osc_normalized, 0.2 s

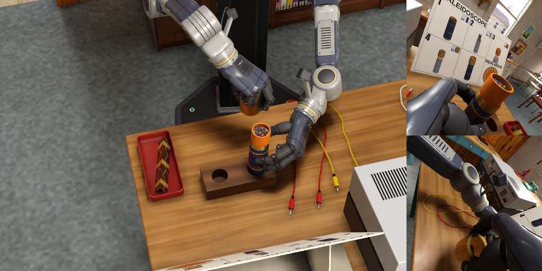R 456 -22 142, 0 0 -100, 46 89 0, 42, tips 15 17 124, 25 74 125, 7 75 125, -10 42 57, -21 40 52. L 580 -13 97, 17 -91 -37, -98 -18 0, 35, tips 15 -21 124, 24 -70 125, 7 -72 125, -10 -43 56, -22 -42 51. Base. Camera 1470 -126 1311, -62 -1 -79, 4 100 -4

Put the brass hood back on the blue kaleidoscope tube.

[0.063, -0.039, 0.166, 0.000, -0.009, 0.224, 0.42, 0.000, 0.000, 0.000, 0.000, 0.000, 0.000, 0.000, 0.000, 0.000, -0.003, 0.004, -0.006, 0.000, 0.000, 0.000, 0.000, 0.000, 0.000, 0.000, 0.000, 0.000, 0.57, 0.000, 0.000, 0.000, 0.000, 0.000, 0.000, 0.000, 0.000, 0.000, 0.000, 0.000, 0.000, 0.000, 0.000, 0.000, 0.000, 0.000, 0.000]
